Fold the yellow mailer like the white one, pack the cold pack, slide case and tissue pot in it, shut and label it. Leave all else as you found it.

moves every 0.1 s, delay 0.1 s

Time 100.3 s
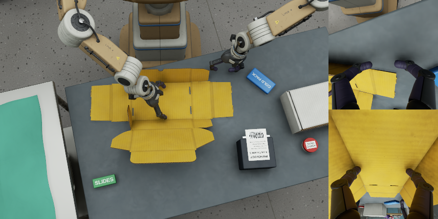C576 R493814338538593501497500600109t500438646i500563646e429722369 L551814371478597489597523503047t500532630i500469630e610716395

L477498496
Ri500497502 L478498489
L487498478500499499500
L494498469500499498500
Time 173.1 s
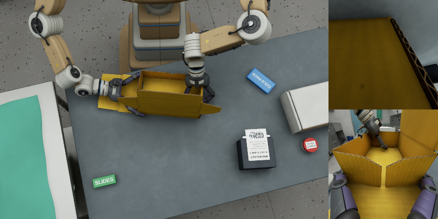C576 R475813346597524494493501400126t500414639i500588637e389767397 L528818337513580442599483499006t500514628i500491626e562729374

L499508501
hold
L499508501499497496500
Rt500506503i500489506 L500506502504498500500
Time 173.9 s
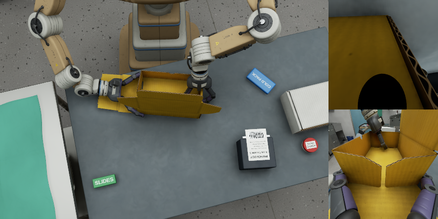C576 R475813346597523494493501400126t500415639i500587638e389767397 L528818338504589455600493495005t500514628i500492627e570727374

L500499503500501506500
L499500502493501504500
L499501502489500503500
L500502502489500502500e503506502
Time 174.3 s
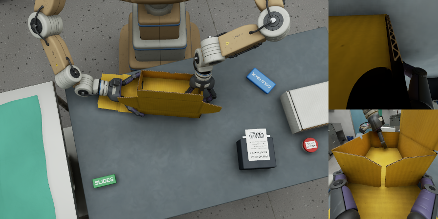C576 R475813346597523494493501400126t500414638i500587638e388767397 L528817338497589454600500493004t500514629i500493628e577726376

L500504503490501501500
L500505503492501501500
hold
hold
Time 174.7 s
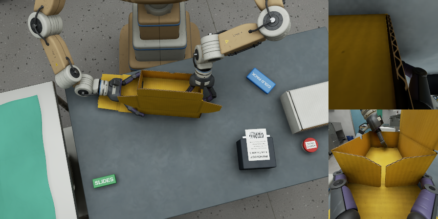C576 R475813346597523494493500400126t500414638i500587638e389767397 L528817338497586449600500494004t500514629i500493628e577726376

L500507502495501500500
L500509501497500499500
L500510501496500498500
Ri500491505 L500509501495500499500
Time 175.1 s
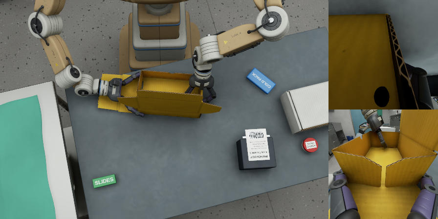C576 R475813346597523494493501400126t500415639i500587638e389767397 L528817338498587451600499494004t500514629i500493627e576726376

L500510501495500499500i500509495
L500511500
hold
hold
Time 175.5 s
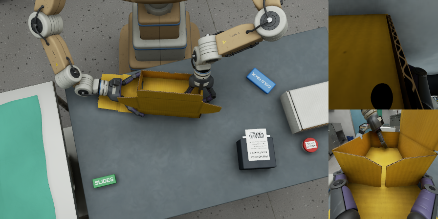C576 R475813346597523494493501400126t500415639i500588637e389767397 L528817338499587451600498494004t500514629i500493627e575727376

Rt500505503i500491505 L500512501495500498500
L500512501494499496500
L500512501495499497500
Rt500505503i500492504 L500511501496499498500
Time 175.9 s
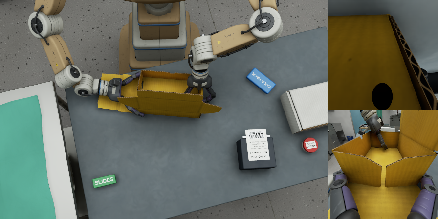C576 R475813346597523494493501400126t500414639i500588638e389767397 L528818338505586449600492496005t500515628i500493626e570728375

Rt500504502i500494503 L500510501496500498500
Ri500495503 L499509501497500499500
Rt500504502
Rt500505503i500493504
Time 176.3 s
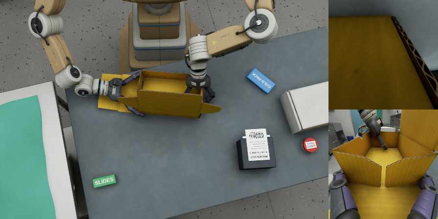C576 R475813346597523494493501400126t500414638i500588637e389767397 L528818338508585448599490498005t500515628i500493625e568729375

Rt500506503i500490505 L500508501499500500500
hold
Ri500491505
Rt500506503i500490505
Rt500507504i500489506 L501505502504501502500
Ri500488506 L501502503509502505500
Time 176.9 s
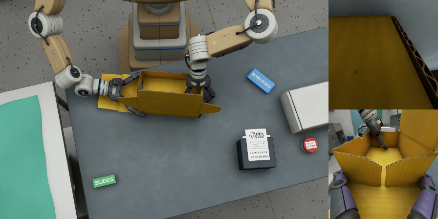C576 R475813346597523494493501400126t500415639i500587637e389767397 L528818338507585448599490497005t500515628i500493626e569728375

Rt500508504i500488506 L501499503510503508500
Rt500508504i500489505 L501498503509503510500
Rt500507504i500491505 L501498503505503509500
L500499502499502508500i500509494
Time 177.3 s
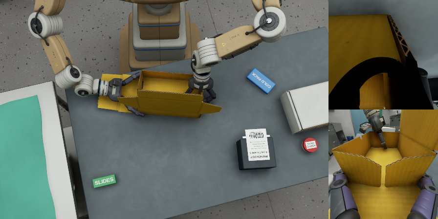C576 R475813346597523494493501400126t500414639i500587638e389767397 L528818338499591459600499494004t500514629i500493628e575726376

Rt500508504i500490505 L499500502494500506500
Rt500507504i500490505 L499500502492500503500i500510493
Rt500506503i500492504 L499500503494500502500
L499501503496500501500
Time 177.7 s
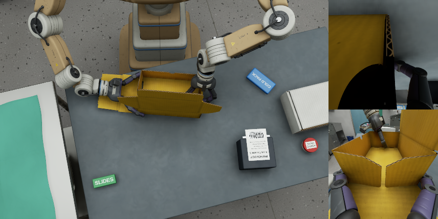C576 R475813346597523494494500400126t500414639i500587638e388767397 L528817338492589455600506493004t500514629i500493628e581727377

Ri500493504 L499502502
hold
Rt500508504i500490505
Ri500489506 L500506502496500499500
Rt500507504 L500510501495500498500
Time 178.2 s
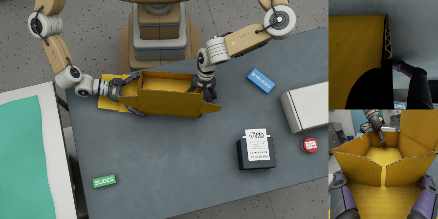C576 R475813346597523494494500400126t500415639i500588637e389767397 L528817338492589455600506493004t500514629i500493628e581728378

L499512501495499497500i500509494
L499512501
Rt500506503i500491505 L499513501494499498500
Rt500505503i500493504
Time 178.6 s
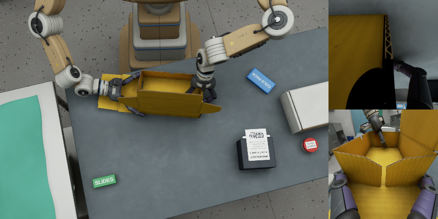C576 R475813346597524494494501400126t500415639i500588637e389767397 L528818338493589455600504493004t500513629i500492628e580728377

Rt500504502i500494503
Rt500503502i500495503
Rt500503502i500496503
Ri500495503 L499513501494498496500
L498513501494497493500
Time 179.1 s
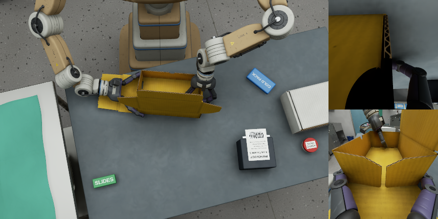C576 R475813346597524494494501400126t500414639i500589637e389767396 L528818338493589455600504493004t500513628i500492628e580728377

Rt500503502i500495503 L498513501494497493500t500490495i500513493
Rt500502501i500497502 L497513501494496493500
Ri500498501 L497514501494496493500
Rt500502501i500498501 L497514500494496493500
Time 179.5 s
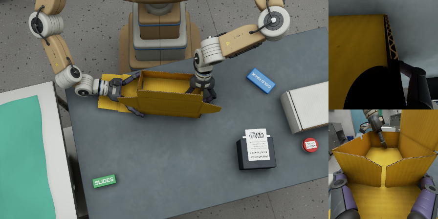C576 R475813346597524494494501400126t500413638i500589637e389767396 L528818338499589455600499494004t500512629i500492628e577728376

Rt500501501i500498501
Rt500502502i500495503
Rt500504502i500494504 L500511501496499499500
Rt500504502i500495503
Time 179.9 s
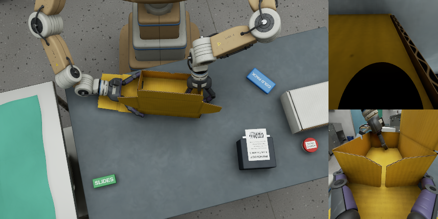C576 R475813346597523494494501400126t500412638i500589637e389767396 L528819338505588452600492498005t500515628i500493626e570730375

Rt500503501i500497502
Rt500501501i500498501 L500509502499501501500
L500506502502502503500
Rt500502501i500497502 L501502503505503505500e511495502
